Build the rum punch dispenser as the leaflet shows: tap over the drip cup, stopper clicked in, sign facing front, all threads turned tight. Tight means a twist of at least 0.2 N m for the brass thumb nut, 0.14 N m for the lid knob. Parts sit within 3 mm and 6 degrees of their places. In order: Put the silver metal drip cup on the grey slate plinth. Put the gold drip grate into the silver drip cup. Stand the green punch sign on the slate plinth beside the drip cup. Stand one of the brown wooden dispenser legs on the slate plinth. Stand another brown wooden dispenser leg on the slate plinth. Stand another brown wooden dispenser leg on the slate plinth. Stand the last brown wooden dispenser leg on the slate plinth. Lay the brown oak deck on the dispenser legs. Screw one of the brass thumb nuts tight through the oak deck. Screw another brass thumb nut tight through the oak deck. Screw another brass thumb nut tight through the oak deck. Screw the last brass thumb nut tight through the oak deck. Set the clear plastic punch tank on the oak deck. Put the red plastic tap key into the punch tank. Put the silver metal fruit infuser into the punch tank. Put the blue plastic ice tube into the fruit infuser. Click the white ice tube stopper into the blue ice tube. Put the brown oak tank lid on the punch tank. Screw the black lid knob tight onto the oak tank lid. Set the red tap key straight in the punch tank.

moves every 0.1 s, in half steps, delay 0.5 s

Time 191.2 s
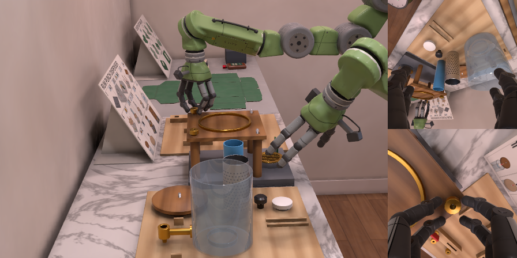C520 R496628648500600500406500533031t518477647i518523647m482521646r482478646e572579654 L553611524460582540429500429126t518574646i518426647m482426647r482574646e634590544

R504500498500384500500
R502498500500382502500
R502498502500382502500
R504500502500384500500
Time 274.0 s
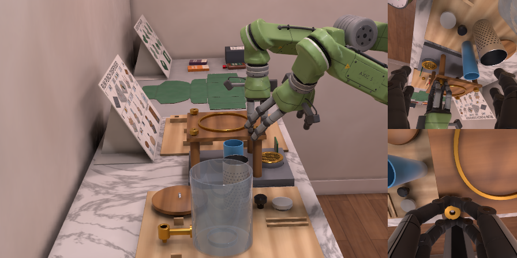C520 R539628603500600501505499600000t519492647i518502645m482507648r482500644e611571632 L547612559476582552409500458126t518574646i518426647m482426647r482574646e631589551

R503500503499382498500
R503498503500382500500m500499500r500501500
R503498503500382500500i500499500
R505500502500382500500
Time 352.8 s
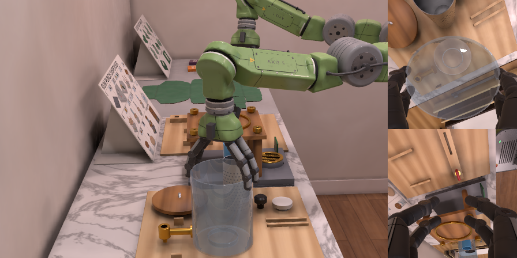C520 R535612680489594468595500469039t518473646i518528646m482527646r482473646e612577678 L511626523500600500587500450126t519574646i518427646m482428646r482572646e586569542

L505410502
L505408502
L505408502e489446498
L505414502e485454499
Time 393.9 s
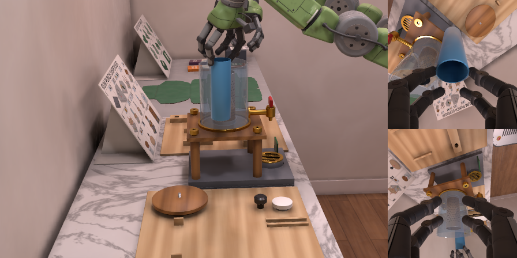C520 R536587680482582445595500468031t519476646i518523646m482524646r482476647e615560684 L511569594475592528420497440047t519531647i518468647m482478645r482522645e591551569

L503410546501514502500i500515497r500491498
L508424548501514504500t500491498i500513497m500504499r500496499
L512448549501516502500t500493499i500510499m500498501r500502501
L518476547500516500500t500494499i500508499m500495502r500506502
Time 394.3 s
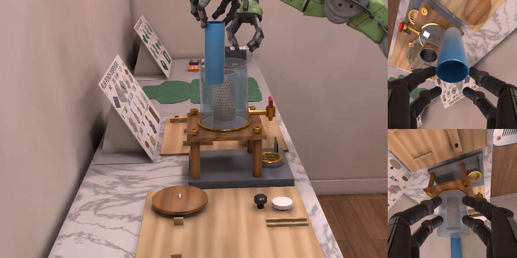C520 R536587680482582445595500468031t519476646i518523646m482524646r482476647e615560684 L509547603477593530415496447047t519531647i518468647m482475646r482526646e587528573

L523510545500514500500t500495499i500507499m500494502r500507502
L525542542502514499500t500496499i500506499m500495501
L524562536503514497500t500497499i500505499m500496500r500504500
L521568526502512495500m500496500r500503500
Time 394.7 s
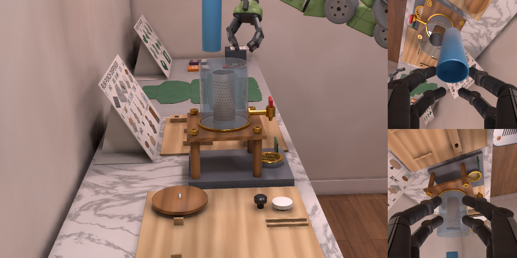C520 R536587680482582445595500468031t519476646i518523646m482524646r482476647e615560684 L509530613480593532410495457046t519531647i518469647m482483644r482517644e586511578

L517562517500508496500i500504499
L515550511501506497500t500495499i500507499m500501500r500499500
L514534508501504497500t500492499i500512498m500507499r500494499e490538508
L511522502t500489498i500516497m500510498r500490498
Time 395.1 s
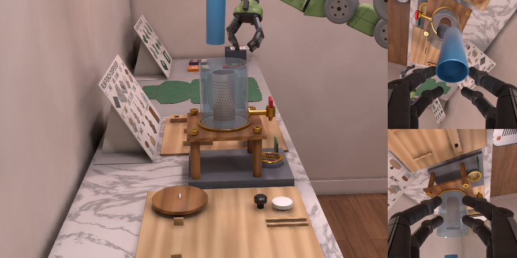C520 R536587681482582445595500468031t519476646i518523646m482524646r482476647e615560684 L513534624485593534406496467047t519531647i518468647m482477646r482524646e587517582

L508510499t500490498i500514497m500507498r500493498
L506504498t500493499i500511498m500501500r500499500
Lt500494499i500508498m500496501r500504501
L503498497500502500500t500495499i500507499m500494502r500506502
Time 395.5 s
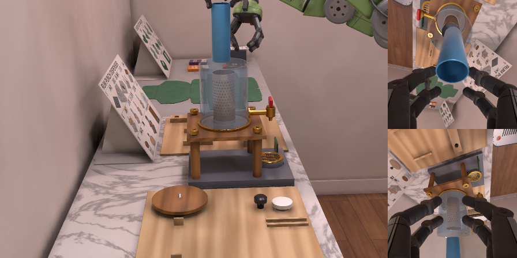C520 R536587680482582445595500469031t519476646i518523646m482524646r482476647e615560684 L516546628489593535404499473047t519531647i518468647m482475646r482525646e587527584

Lt500496499i500506499m500494501r500506501
L505498496500500500500i500505499
L505504496t500497499i500504499m500496500r500504500
L504510494498500501500
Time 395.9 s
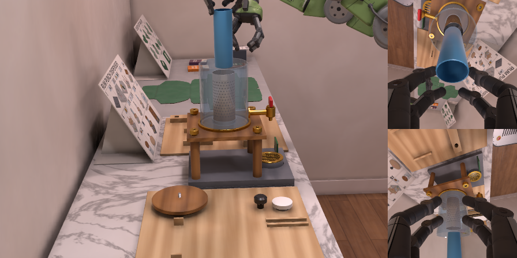C520 R536587680482582445595500468031t519476646i518523646m482524646r482476647e615560684 L516549629490593535404500473046t519531647i518469647m482481645r482520645e587529584

L502514495t500496499i500506499m500499500r500501500
L503518497497500499500t500493499i500511498m500505499r500495499
L503522497t500489498i500516497m500511498r500489498
L505524496
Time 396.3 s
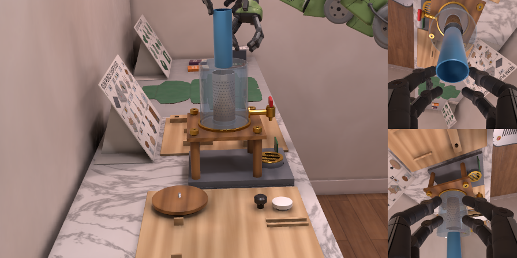C520 R536587680482582445595500468031t519476646i518523646m482524646r482476647e615560684 L516549629490593535404500474047t519531647i518468647m482475646r482525646e587529584

L505532496t500491498i500513497m500504499r500496499
L505546496t500493499i500510498m500498501r500502501
L503560497t500495499i500508498m500494501r500506501
L503568497t500496499i500507499m500494502r500506502
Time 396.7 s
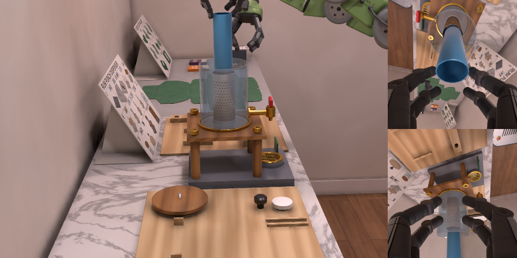C520 R536587680482582445595500468031t519476646i518523646m482524646r482476647e615560684 L516552628491594534404500474046t519531647i518468647m482476645r482524645e586532585

L503572497i500505499m500494501r500506501
L503572497t500496499
L504568499i500504499m500497500r500503500
L506562498t500497499
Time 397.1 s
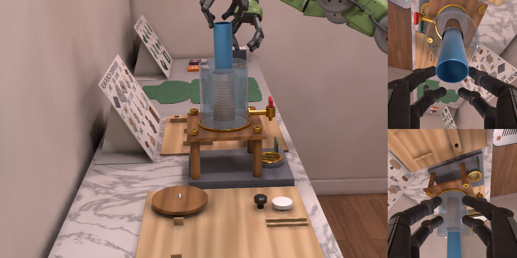C520 R536587680482582445595500468031t519476646i518523646m482524646r482476647e615560684 L516561628491594534404500474046t519531647i518469647m482481645r482519645e587541584

L505550496t500496499i500507499m500501500r500499500
L503538497t500493499i500511498m500504499r500496499
L503528497t500491498i500514497m500508498r500492498
L504518499
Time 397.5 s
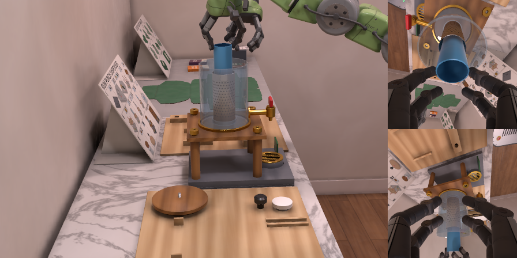C520 R536587680482582445595500468031t519476646i518523646m482524646r482476647e615560684 L516577628491594534404500474047t519531647i518468647m482475646r482525646e588554584

L504508499t500493499i500511498m500502500r500498500
Lt500494499i500508499m500497501r500503501
Lt500495499i500507499m500495501r500505501
Lt500496499i500505499m500495501r500505501
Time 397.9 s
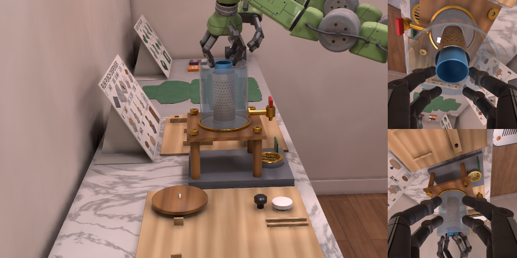C520 R536587680482582445595500468031t519476646i518523646m482524646r482476647e615560684 L516587628491594534404500474046t519531647i518468647m482477645r482524645e589561584

Lm500496501r500504501
Lt500498500i500502500m500499501r500501501
L503502497t500499500i500500501m500502499r500498499
Lt500501500i500499500m500502499r500498499
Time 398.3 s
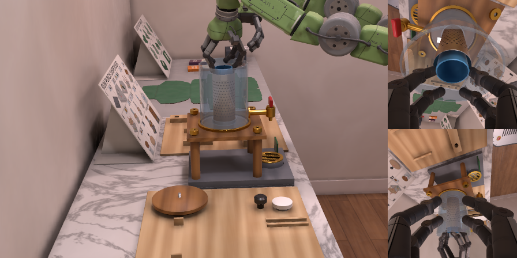C520 R536587680482582445595500468031t519476646i518523646m482524646r482476647e615560684 L516589628491594534404500474046t519531647i518469647m482479645r482521645e589562584

Lt500501500i500498500m500500499r500500499
Lt500502500i500498500m500498500r500502500
Lt500503500i500497500m500497500r500503500
L503498497t500508499i500490500m500487501r500513501
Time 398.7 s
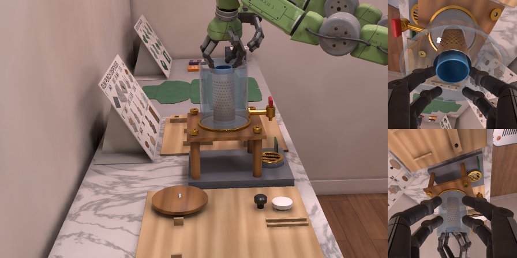C520 R536587680482582445595500468031t519476646i518523646m482524646r482476647e615560684 L516589628491594534404500474048t519532647i518468646m482475646r482525646e589562584

L503490497i500486500m500485501r500515501
L503472497m500487501r500513501
L504452499t500501500i500498500
L506436493498494501500i500503500m500496500
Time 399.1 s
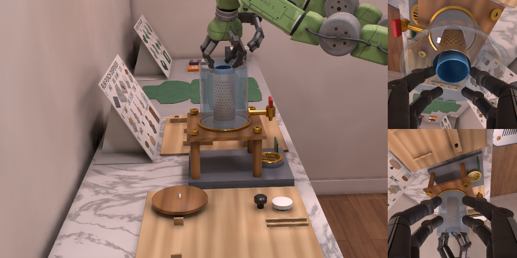C520 R536587680482582445595500468031t519476646i518523646m482524646r482476647e615560684 L516589628491594534404500474050t519534647i518467646m482476645r482524645e589562584

L510428486496486500500r500502500
L513434472493480498500
L517454455492478497500
L521482438492476495500
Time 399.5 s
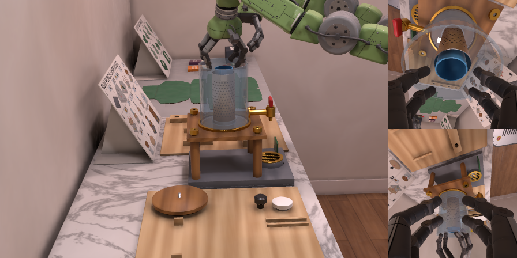C520 R536587680482582445595500468031t519476646i518523646m482524646r482476647e615560684 L516585628491594534404500474070t519541646i518455646m482462646r482538646e588558584

L528512421492474495500
L532536411492472495500
L533554408492474495500
L533564412492476495500
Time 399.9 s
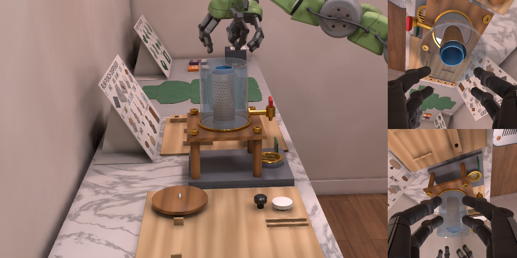C520 R536587681482582445595500468031t519476646i518523646m482524646r482476647e615560684 L517572624488595529407499463067t519541646i518458646m482459646r482541646e590548583

L533574419493478492500
L533580425493478492500
L533584430493478494500
L534584431493478494500
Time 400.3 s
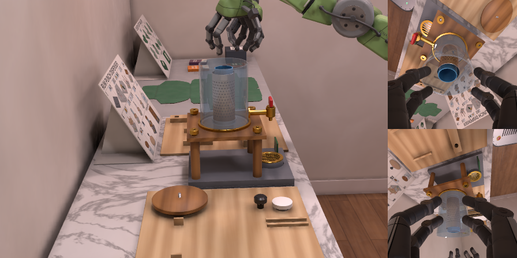C520 R536587680482582445595500469031t519476646i518523646m482524646r482476647e615560684 L523577605486597520417499444067t519541646i518458646m482459646r482541646e598554575

L535586435495478493500
L534590442495478493500
L534594444495478493500
L536594448495476493500
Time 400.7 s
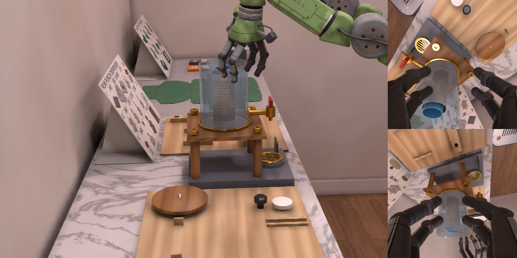C520 R536587680482582445595500469031t519476646i518523646m482524646r482476647e615560684 L529592590487598514427500432066t519541646i518458646m482459646r482541646e607566569

L536596454495476493500
L536594460495474491500
L536592465495474491500
L534584470495476493500
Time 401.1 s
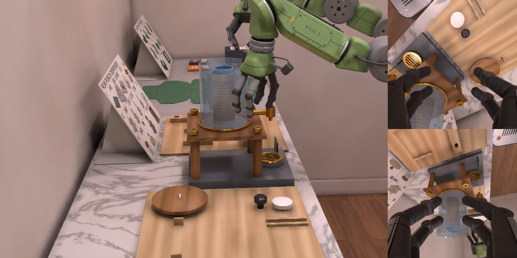C520 R536587680482582445595500469031t519476646i518523646m482524646r482476647e615560684 L537613576490599508441500420066t519541646i518458646m482459646r482541646e615579564

L531574475498478494500
L527560481498480494500
L522546485498484494500
L517532487499488496500
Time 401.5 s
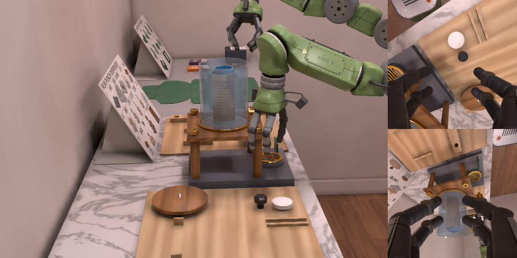C520 R536587680482582445595500468031t519476646i518523646m482524646r482476647e615560684 L544634567495600503457500410066t519541646i518458646m482459646r482541646e623590561

L512522491499492498500
L507510495
L504502499
L503500501500500500500
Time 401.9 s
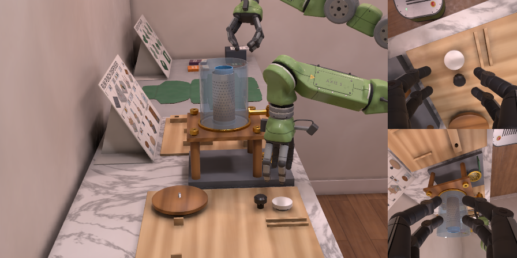C520 R536587680482582445595500468031t519476646i518523646m482524646r482476647e615560684 L550647562499600501471500404066t519541646i518458646m482459646r482541646e627596560

hold
L502498499
L502502499
L502510499
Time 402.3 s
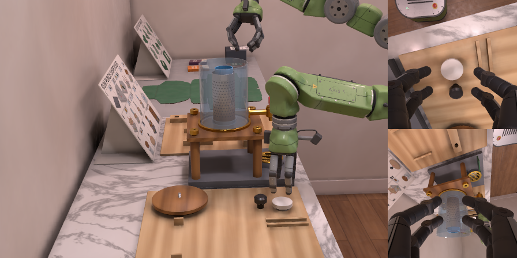C520 R536587680482582445595500468031t519476646i518523646m482524646r482476647e615560684 L551651561500600500474500403066t519541646i518458646m482459646r482541646e629597560

L500524500
L500540500
L500546500
L502544499
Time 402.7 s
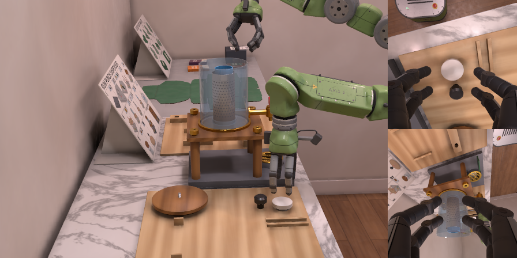C520 R536587680482582445595500468031t519476646i518523646m482524646r482476647e615560684 L551651561500600500474500403066t519541646i518458646m482459646r482541646e628597560

L502534499
L502520499
L502510499
hold
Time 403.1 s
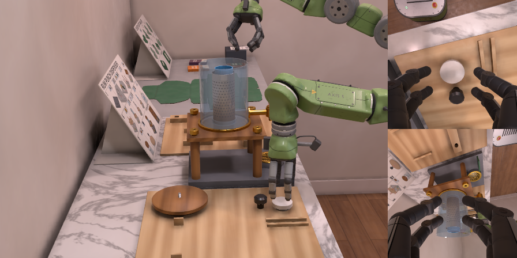C520 R536587680482582445595500468031t519476646i518523646m482524646r482476647e615560684 L551658561500600500474500403066t519541646i518458646m482459646r482541646e628600560

hold
hold
Lt500495500i500505500m500505500r500495500
hold
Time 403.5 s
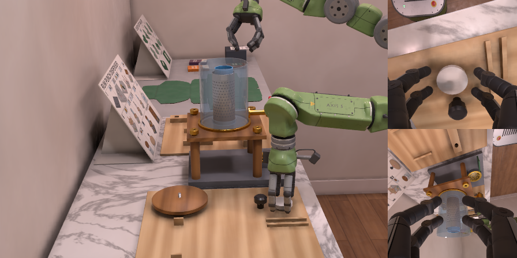C520 R536587680482582445595500468031t519476646i518523646m482524646r482476647e615560684 L551664561500600500474500403066t519541646i518458646m482459646r482541646e628602560

Lt500495500i500505500m500505500r500495500
Lt500495500i500505500m500505500r500495500
Lt500495500i500505500m500505500r500495500
Lt500495500i500505500r500495500
Lt500495500i500505500m500505500r500495500
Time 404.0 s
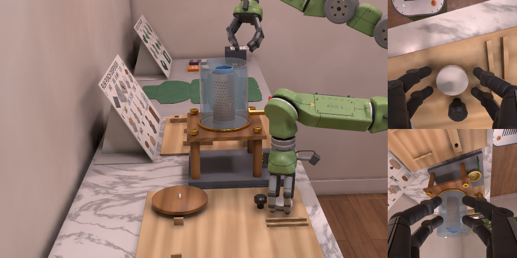C520 R536587680482582445595500468031t519476646i518523646m482524646r482476647e615560684 L551664561500600500474500403059t519537646i518462646m482463646r482537646e628602560

Lt500495500i500505500m500504500r500496500
Lt500495500i500505500m500504500r500496500
Lt500495500i500505500m500504500r500496500
Lt500495500i500505500m500504500r500496500
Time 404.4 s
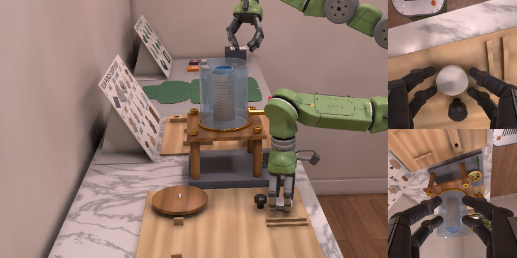C520 R536587680482582445595500468031t519476646i518523646m482524646r482476647e615560684 L551664561500600500474500403049t519532646i518467646m482467646r482533646e628602560

Lt500501500i500499500m500504500r500496500
Li500499500m500499500r500496500
Lt500498500i500502500m500501500r500499500
Lt500485496i500520495m500518495r500483495
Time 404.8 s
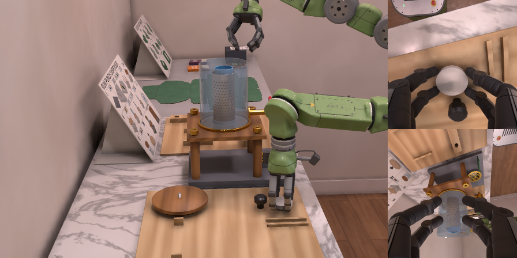C520 R536587680482582445595500468031t519476646i518523646m482524646r482476647e615560684 L551664561500600500474500403038t519526647i518472647m482472646r482527646e628602560

Lt500476492i500533488m500532488r500470488
Lt499474489i500536484m500536484r500466484
Lt499475489i500535484
L502496499t499475489i500536483m500535484r500466484
L502490499t499474489r500466484
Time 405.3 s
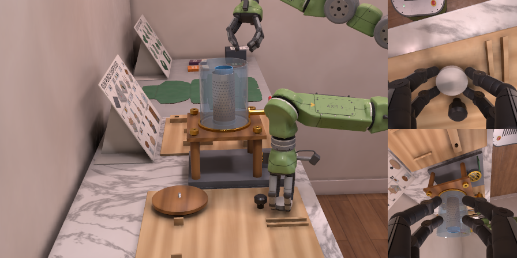C520 R536587680482582445595500468031t519476646i518523646m482524646r482476647e615560684 L551664561500600500474500403036t519525647i518473647m482473646r482525646e628602560

L502482499t499474488i500537482m500537483r500465483
L502474499t499473488i500538481m500537482r500464482
L502468499t499473487i500539480m500538481
L504464499t499472487i500540480m500539480r500463481
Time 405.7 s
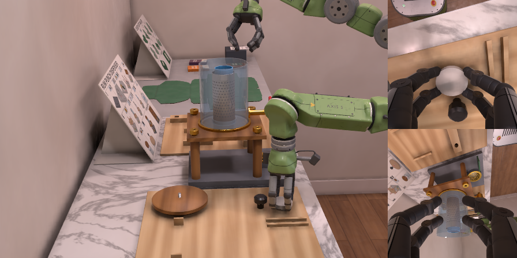C520 R536587680482582445595500468031t519476646i518523646m482524646r482476647e615560684 L551664561500600500474500403032t519523646i518475646m482475646r482523646e628602560

L504468499m500540480
L502478499t499471486i500541478m500540479r500461479
L502488499t499470486i500542478m500541479
Lt499470485i500543477m500542478r500460478
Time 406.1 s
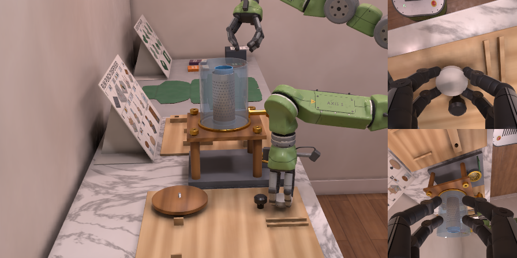C520 R536587680482582445595500468031t519476646i518523646m482524646r482476647e615560684 L551659561500600500474500403032t519523646i518475646m482475646r482523646e629600560

hold
Lt499469484i500544475m500543476r500459477
Lt499468484i500545474m500544475r500458476
L500494500t499468483i500546473m500545474r500457475
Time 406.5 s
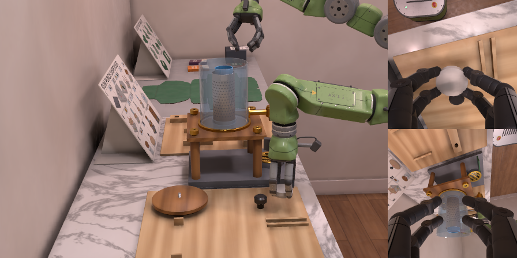C520 R536587680482582445595500468031t519476646i518523646m482524646r482476647e615560684 L551655561500600500474500403032t519523646i518475646m482475646r482522645e628598560

L496488501
L488474507500502500500
L478458510500504500500
L467438515500506500500
L458422520499508498500e447462507
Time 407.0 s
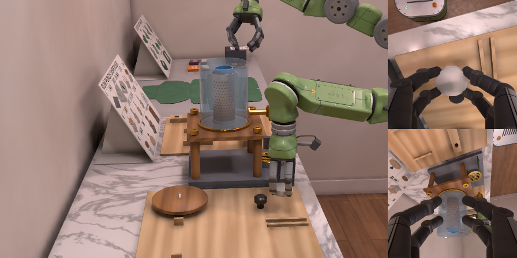C520 R536587680482582445595500468031t519476646i518523646m482524646r482476647e615560684 L551654561500600500474500403031t520522646i518475646m482475646r482522645e628598560

L454410524499508498500
L449404528500508500500
L450400532500510500500
R504498499 L451400534500512500500
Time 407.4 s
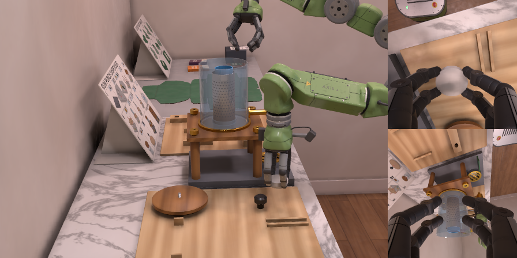C520 R536587680482582445595500468031t519476646i518523646m482524646r482476647e615560684 L546646563500600500472500404031t520522646i518475646m482475646r482522645e623593561

L452400536500512500500
L452402538500512500500
L454402541498512501500
L455404545498512501500e440424527
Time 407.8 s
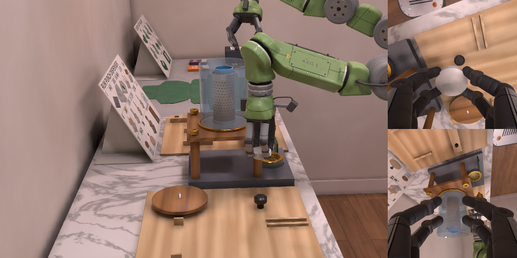C520 R536587680482582445595500468031t519476646i518523646m482524646r482476647e615560684 L535626570501600500465500406031t520522646i518475646m482475646r482522645e610580564

L457404551500514500500e437428532
L459406556501516502500
Re494502502 L466412567501518502500e451426540
L475422580501518502500
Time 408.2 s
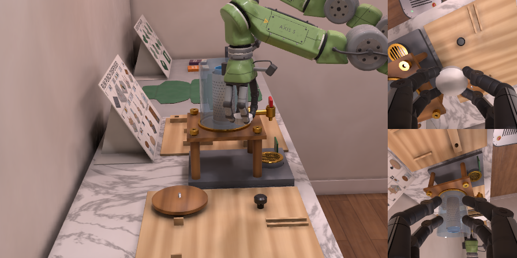C520 R536587680481582445595500468031t519476646i518523646m482524646r482476647e615560684 L523603579502600498456499410031t520522646i518475646m482475646r482522645e597563568

L487440589501520502500
L502464595503520503500
L513486591503518503500t498468484i501546473m501545474r501457475
L518502581503514503500i501546473m501545474r501457475e497512544
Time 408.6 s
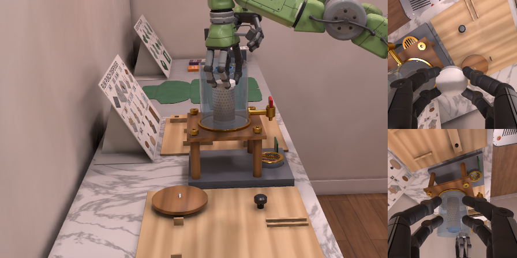C520 R536587680481582445595500468031t519476646i518523646m482524646r482476647e615560684 L514584593503600498445500416031t520522646i518475646m482475646r482522645e586546576

L521510565503510501500i501546473m501545474r501457476e501516536
L519514549503508501500i501546473m501545475r501457476e504512526
L515510533i501546473m501545475r501457476
L512508519i501546473m501545475r501458476
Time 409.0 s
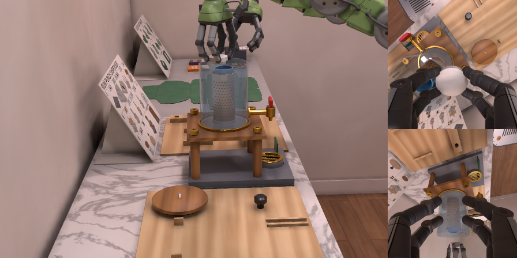C520 R536587681482582445595500468031t519476646i518523646m482524646r482476647e615560684 L514578613502600499434500425031t520522646i518475646m482475646r482522645e583537586

L510502509503502501500i501546473m501545474r501458476
L506500500i501546473m501545474r502458476
L505500496500500500500i502546473m502545474r502458476
Li502546473m502545474r502458476
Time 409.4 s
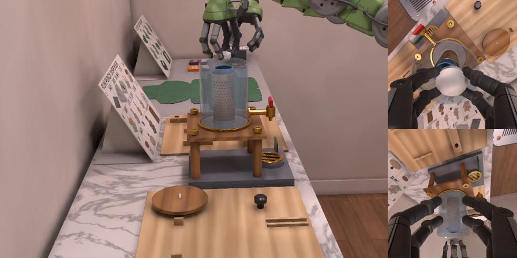C520 R536587681482582445595500468031t519476646i518523646m482524646r482476647e615560684 L516581623501600499431500428031t520522646i518475646m482475646r482522645e584539593

Li502546473m502545474r502458476
L505502496i502546473m502545474r502458476
L506508493i502546473m502545474r502458476
L506514493i502546473m502545474r502458476
